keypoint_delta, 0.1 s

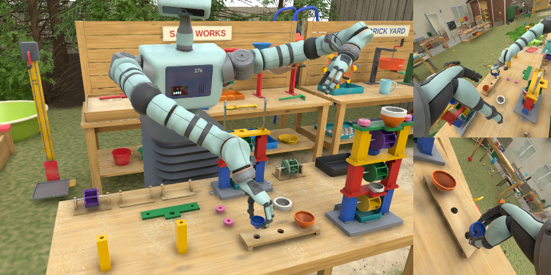R 145 522 719, 0 100 0, 62 0 -78, 34, tips 13 15 105, 18 60 105, 3 61 105. L 373 213 999, -49 87 10, 21 0 98, 81, tips 13 10 103, 18 -89 104, 3 -90 105. Base. Camera 594, 0 37 93, 100 -1 0

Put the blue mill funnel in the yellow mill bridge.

R500456527508499488490499513t501513497i500494499m500496499 L500500500 B500500500
